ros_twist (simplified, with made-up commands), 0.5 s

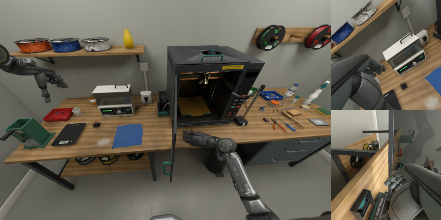R 603 -247 95, 80 0 -60, 0 100 0, 87, tips 18 3 148, 25 108 149, 5 108 149, -15 109 145, -33 109 128. L 688 497 460, 0 0 -100, -100 0 0, 114, tips 18 13 147, 25 -124 148, 5 -124 149, -15 -125 145, -33 -123 122. Camera 139 -7 769, 75 -7 -65, -9 -100 0

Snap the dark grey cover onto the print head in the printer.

right_twist: {linear: {x: 0.078, y: -0.005, z: -0.107}, angular: {x: 0.00, y: 0.00, z: 0.00}}
right_gripper: {position: 0.084}
right_thumb: {thumb_x: 0.000, thumb_y: 0.000, thumb_z: 0.000}
right_index: {index_x: 0.000, index_y: 0.001, index_z: -0.002}
right_middle: {middle_x: 0.000, middle_y: 0.000, middle_z: 0.000}
right_ring: {ring_x: 0.000, ring_y: 0.000, ring_z: 0.000}
right_little: {little_x: 0.000, little_y: -0.004, little_z: 0.002}
left_twist: {linear: {x: 0.000, y: 0.000, z: 0.000}, angular: {x: 0.00, y: 0.00, z: 0.00}}
left_gripper: {position: 0.114}
left_thumb: {thumb_x: 0.000, thumb_y: 0.000, thumb_z: 0.000}
left_index: {index_x: 0.000, index_y: 0.000, index_z: 0.000}
left_middle: {middle_x: 0.000, middle_y: 0.000, middle_z: 0.000}
left_ring: {ring_x: 0.000, ring_y: 0.000, ring_z: 0.000}
left_little: {little_x: 0.000, little_y: 0.000, little_z: 0.000}
